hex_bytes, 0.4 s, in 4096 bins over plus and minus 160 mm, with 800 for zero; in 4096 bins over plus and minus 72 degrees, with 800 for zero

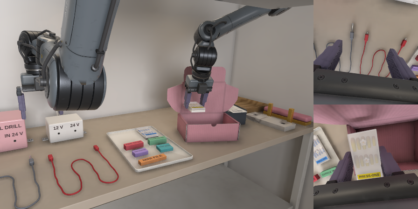R 158 242 919, -7 94 34, 98 0 20, 55. L -350 225 706, 0 100 1, 86 0 51, 94. Base. Camera 380, 1 26 97, 100 -3 0

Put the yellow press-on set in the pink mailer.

7C38FF8C67EC800845712800800800800800800000800800800
